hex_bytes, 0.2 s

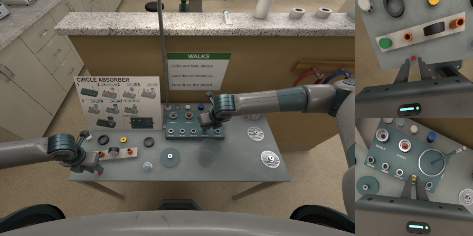R 147 655 399, -7 96 25, 97 0 26, 13. L -372 708 198, 0 100 0, 100 0 0, 30. Base. Head 0 55. Camera 750, 0 82 57, 100 0 0

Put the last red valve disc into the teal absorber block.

803803803800800800E878007F9801800800800C4E800800800800800
